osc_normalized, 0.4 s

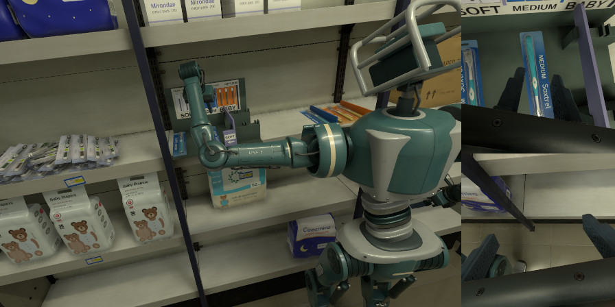R 223 -356 792, 60 23 -77, 35 -94 0, 110. L 372 569 1281, 55 -11 -83, -20 -98 0, 34. Base. Camera -589 492 1595, 88 -1 -48, -6 -99 -9

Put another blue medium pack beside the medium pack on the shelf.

[0.000, 0.000, 0.000, 0.000, 0.000, 0.000, -1.00, -0.068, 0.394, -0.094, -0.022, -0.158, 0.466, 0.38, 0.000, 0.000, 0.000]
